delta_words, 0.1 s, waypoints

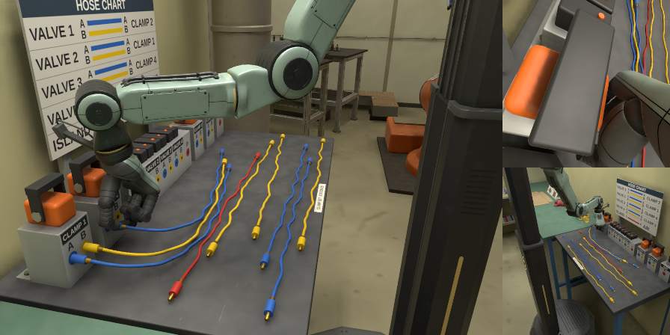R -261 419 672, -21 91 -35, 47 41 78, 0, tips 19 42 128, 24 68 131, 8 54 75, -14 52 67. Base. Camera 462, 0 39 92, 100 0 0

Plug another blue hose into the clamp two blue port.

R left 18 up 2 away 3 tipaway 0t507521488i505478486m500500500r500499500 B500500500
